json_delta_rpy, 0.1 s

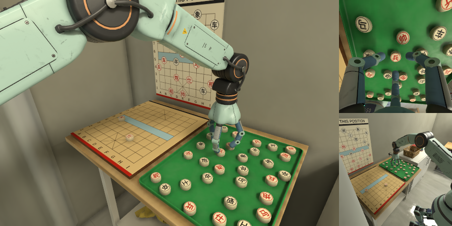R 564 -263 48, 0 1 -100, -53 -85 -1, 53, tips 0 -35 147, 30 17 147, -30 17 146. Base. Camera 36 -404 413, 76 49 -43, 52 -85 -4

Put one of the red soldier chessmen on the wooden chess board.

{"arm": {"position": {"x": 0.0, "y": -0.1, "z": -5.0}, "grip": 0.31, "thumb": {"thumb_x": 0.0, "thumb_y": 2.5, "thumb_z": 0.0}, "index": {"index_x": -2.5, "index_y": -1.6, "index_z": 0.0}, "middle": {"middle_x": 2.0, "middle_y": -1.1, "middle_z": 0.0}}}
